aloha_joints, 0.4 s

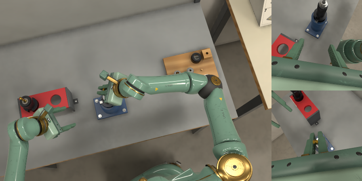R joints 77 26 -60 106 -146 92 -5, 540 -12 1086, 44 48 -76, 75 -66 1, 8. L joints 70 43 -53 93 -110 95 -75, 525 150 1042, 3 -64 -77, -100 -4 -1, 66. Torso joints 338. Camera 204 16 2240, 23 -12 -97, -50 -87 -1
[1.217, 0.758, -0.917, 1.620, -1.913, 1.666, -1.303, 0.60, 1.344, 0.458, -1.051, 1.851, -2.548, 1.600, -0.089, 0.08, 0.338]

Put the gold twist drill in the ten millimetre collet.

[1.217, 0.758, -0.917, 1.619, -1.913, 1.666, -1.303, 0.60, 1.327, 0.461, -1.056, 1.851, -2.556, 1.584, -0.087, 0.00, 0.338]
